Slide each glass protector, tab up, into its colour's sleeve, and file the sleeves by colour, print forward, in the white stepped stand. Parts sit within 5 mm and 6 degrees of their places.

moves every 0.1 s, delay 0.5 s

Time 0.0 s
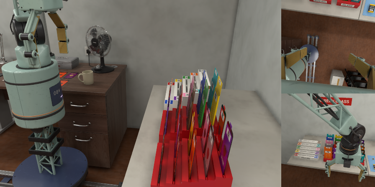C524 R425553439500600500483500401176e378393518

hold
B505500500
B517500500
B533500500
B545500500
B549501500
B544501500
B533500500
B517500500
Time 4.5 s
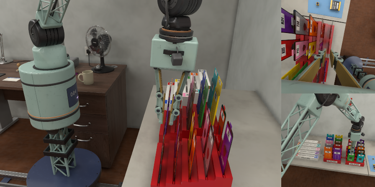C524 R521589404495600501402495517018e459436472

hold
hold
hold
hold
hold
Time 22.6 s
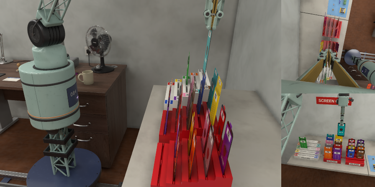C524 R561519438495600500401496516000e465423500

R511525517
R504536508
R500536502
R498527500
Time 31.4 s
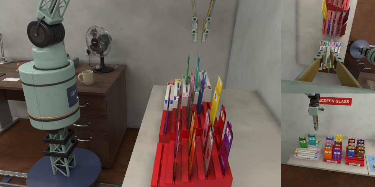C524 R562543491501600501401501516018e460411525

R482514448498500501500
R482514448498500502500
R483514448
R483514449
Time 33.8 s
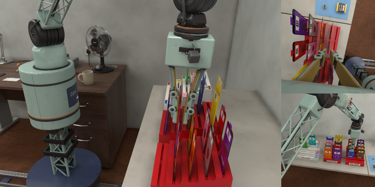C524 R532586402496600501401496516018e464439472

R501500500
R501498500
R501490500
R502477500
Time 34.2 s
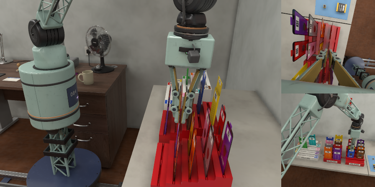C524 R531586402496600501401496516000e464439472

R502459500
R503448500
R504442502
R505442504
R508444510
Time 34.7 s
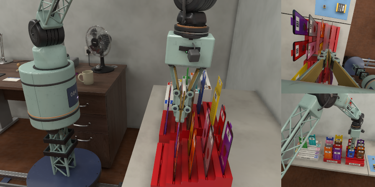C524 R532580402496600500401496516000e463438473

R512445517
R515450525
R518454531
R521460537
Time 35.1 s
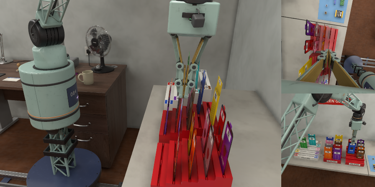C524 R533559403496600500401496516000e458430479

R523465541
R525470545
R526474547
R526477549
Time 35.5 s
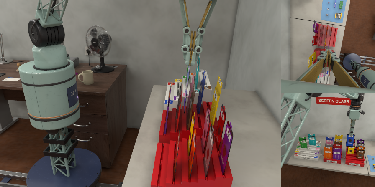C524 R540536414496600500401496516000e456424488

R526480549
R526486550
R526493549
R522506543
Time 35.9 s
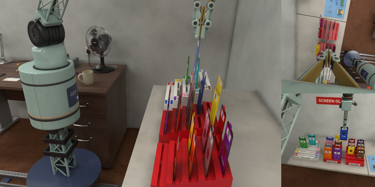C524 R549524430496600499401496516000e458419498

R516519532
R509533519
R503539509
R500534502
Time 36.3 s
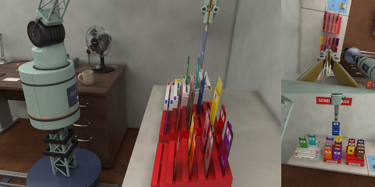C524 R559518450495600499401496516000e462417509

R499523500
R499511500
R499504499
hold
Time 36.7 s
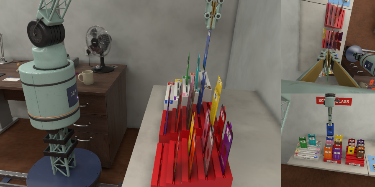C524 R564531460495600500401495516000e465419512

hold
R503507499
R505515499
R504521499
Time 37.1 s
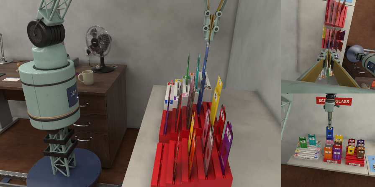C524 R563536460496600501401496516000e466419511

R501524500
R499531500500500500500
R500540500
R501544500500500501500
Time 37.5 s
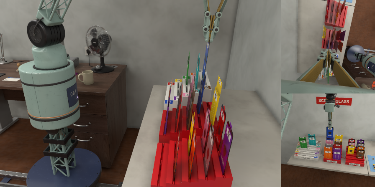C524 R565540460495600501401495516000e467420511

R502541500
R502533500
R502525500500500499509
R503514500
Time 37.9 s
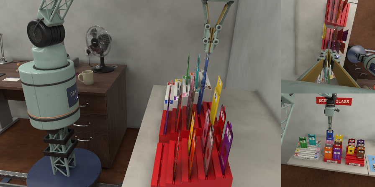C524 R565554460494600501401494516000e471424509

hold
R502501500
hold
hold
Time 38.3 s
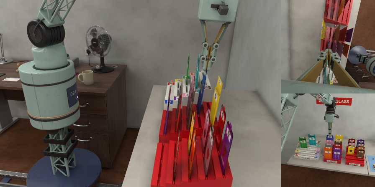C524 R564565460494600501402494516000e475428507

hold
hold
R502510500
R501521500
R501525500
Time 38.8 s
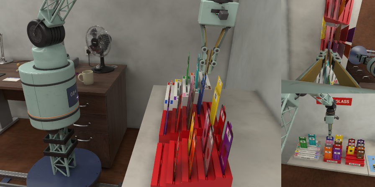C524 R565567460494600501402494516006e476429506

R501518500500500499494
R499509500
R498505500
hold
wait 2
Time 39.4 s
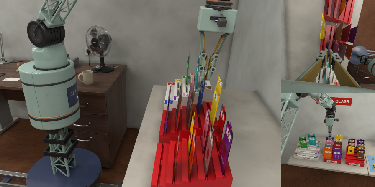C524 R564575460493600501402493516005e478431505

hold
R502492500
R502480499
R503460499
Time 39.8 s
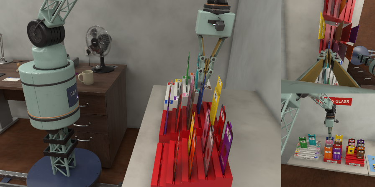C524 R563575460494600501402494516001e478431505

R503444499
R503442500
R503443501500500500500
R501443505500500499500
R498444510
R493450520500500499500
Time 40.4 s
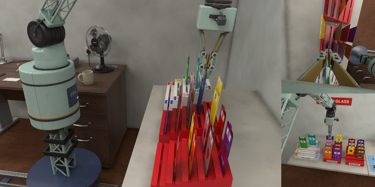C524 R564562460495600501401495516001e474427507

R489459529
R483473541500500500500
R479486548500500500500
R476499551500500499500
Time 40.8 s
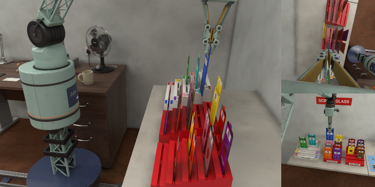C524 R564539462496600501401496516001e467420512

R475507551
R476516549501500500500
R477522548501500500500
R478527545
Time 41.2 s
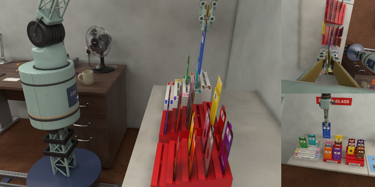C524 R558527477498600500401498516001e456410523

R480532542502500499500
R483540536
R485546530
R490551522
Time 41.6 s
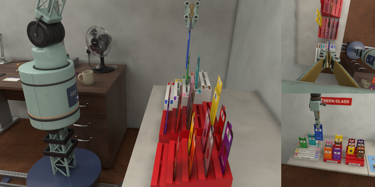C524 R548532497500600498401500516001e445402534

R492553516
R495550509
R497544505
R500533502
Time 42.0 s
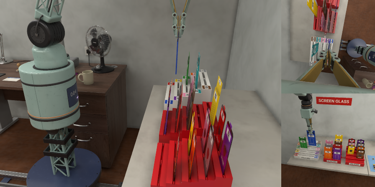C524 R541545511502600499401502516001e443400539

R500521500
R500510500
R500503500
hold
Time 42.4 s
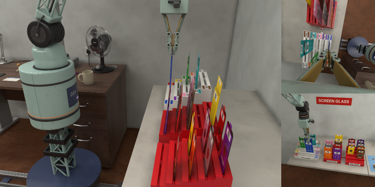C524 R538569517501600500401501516001e453405538

hold
R500507500
R500515501
R500523500
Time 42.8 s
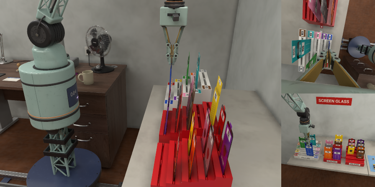C524 R538575517501600500401501516001e456407537

R500524500
R500518500
R500511500500500500510
R500503500500500500509
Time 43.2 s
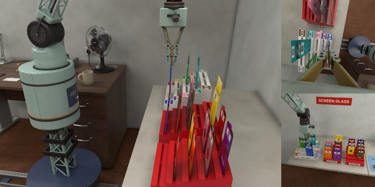C524 R538578517501600500401501516001e458408537

hold
hold
hold
hold
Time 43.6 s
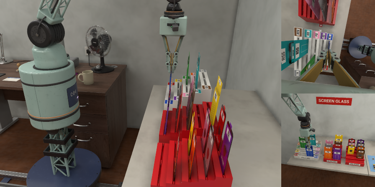C524 R538586517500600500401500516005e463411536

hold
R500490500
R500477500500500500508
R499460498
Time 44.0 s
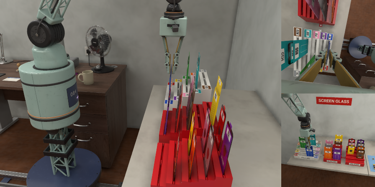C524 R539586517501600500401500516010e463412536

R499451494
R498449483500500500500
R497455470
R496468455500500501500
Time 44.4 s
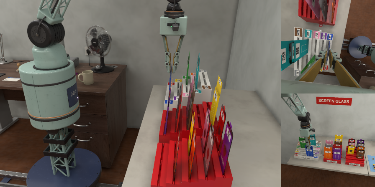C524 R539581517501600500401501516010e461410536

R496481446
R496493441500500502500
R496500440
R495505439499500502500
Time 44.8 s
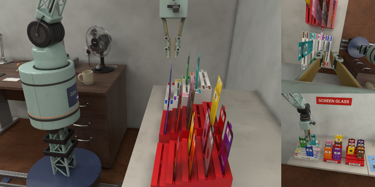C524 R538562511502600500401502516018e448403536

R495507439
R496508439
R495507439498500501500
R495507439
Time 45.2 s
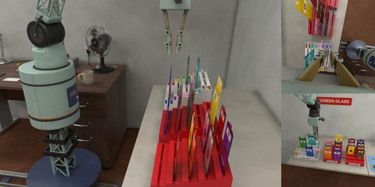C524 R536557485500600502401500516018e447404526

R495508439498500501500
R495508439
R495508440498500501500
R496508439
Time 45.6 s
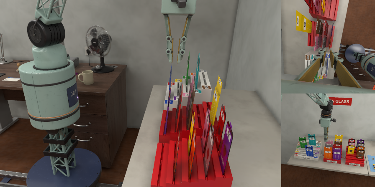C524 R534559464499600502401498516018e451410513

R496508439498500501500
R495508439
R495508439498501501500
R495508440
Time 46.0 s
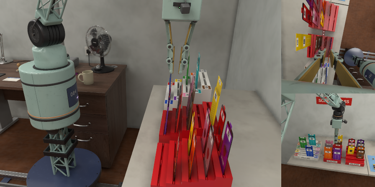C524 R533561439497600502401497516018e454417499

R495508439
R495509439
R495511440
R496518447
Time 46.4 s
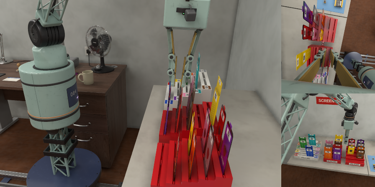C524 R531564412496600502401495517018e457426484

R495525456
R496535471
R497539485
R499534496
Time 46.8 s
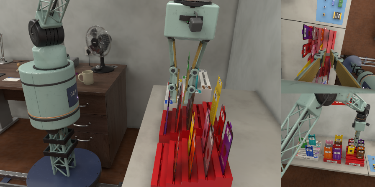C524 R529567390495600503402495517018e459438469

R499524499
R499512500
R500505500
hold
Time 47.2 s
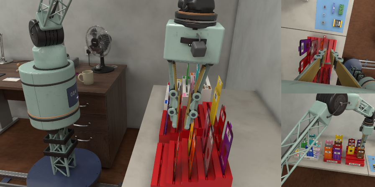C524 R528581377495600502402495517018e461449458

hold
R500500500500500500482
hold
hold
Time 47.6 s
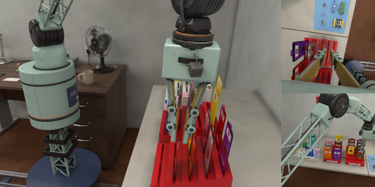C524 R527586377496600501402496517018e462451458

hold
hold
R501500500
R501498500
R501491500
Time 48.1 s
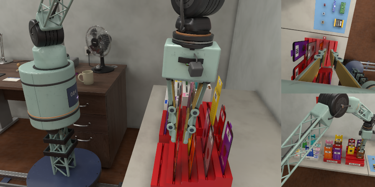C524 R527586377496600501402496517010e462450458

R502480500
R502462500
R503453501
R505449507
R507450515
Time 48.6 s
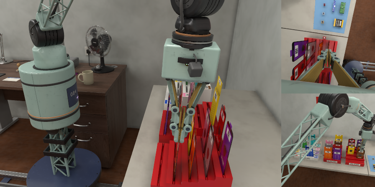C524 R527585377496600501401495517000e462450458

R510452525
R512458532
R514463537
R515467541
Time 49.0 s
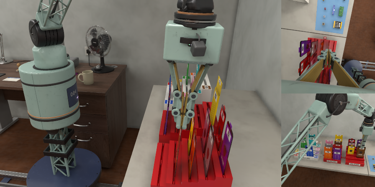C524 R529567378496600500401496517000e459444462

R515469543
R516470543
R516470544
R516471543
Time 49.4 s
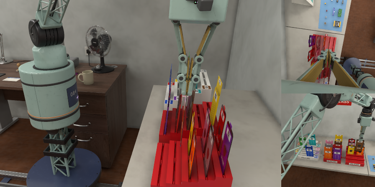C524 R533551388496600500401497517000e458434473

R516470543
R516472544
R515478543
R514487540
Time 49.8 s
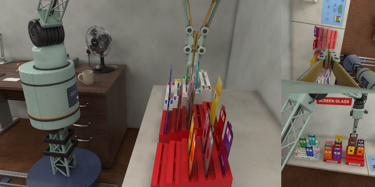C524 R539538406496600499402496517000e457425486

R511501532
R507515523
R504529512
R500535505
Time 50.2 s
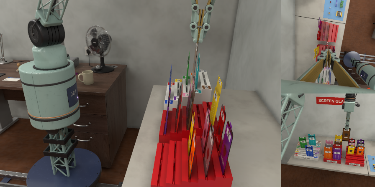C524 R546525426496600499401496517000e457419497

R499531501
R499520500
R499509500
hold
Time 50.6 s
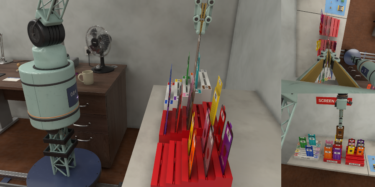C524 R549530437495600500402495517000e458418501

hold
hold
R503507499
R506514499
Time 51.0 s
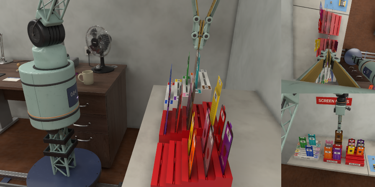C524 R549539437496600501402496517000e460420500

R505521499
R501524500
R499532500
R499540500500500500500
